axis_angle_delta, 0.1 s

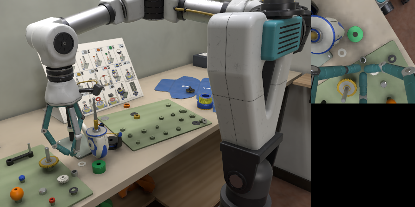R 381 251 82, 0 0 -100, -41 91 0, 5, tips 0 -11 196, 7 4 195, -7 4 195. Camera -204 550 486, 63 -67 -39, -73 -69 1

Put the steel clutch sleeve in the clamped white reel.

position: -0.1 0.0 -1.8; rotation: 0.91 -0.40 0.10 0.2; gripper: 0.0; thumb: 0.0 0.0 0.0; index: 0.0 0.0 0.0; middle: 0.0 0.0 0.0
